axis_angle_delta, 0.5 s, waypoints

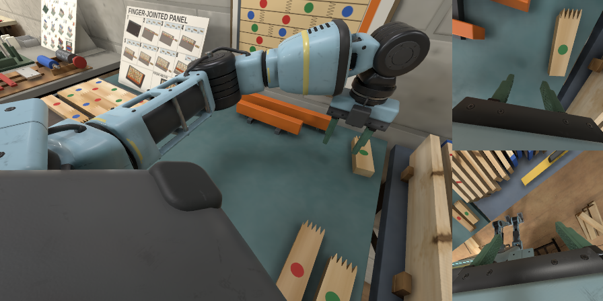R 305 -305 1158, 0 0 -100, 0 -100 0, 110. L 603 214 929, -1 0 -100, 40 -92 0, 55. Base. Head 57 44. Camera 182 69 1242, 39 61 -69, 84 -54 0

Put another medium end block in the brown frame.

right position: 0.0 0.0 0.0; rotation: 0.99 -0.15 0.08 0.1
left position: 5.6 -5.7 -2.4; rotation: 0.02 -0.06 1.00 9.6
base: 0.0 0.0 0.0
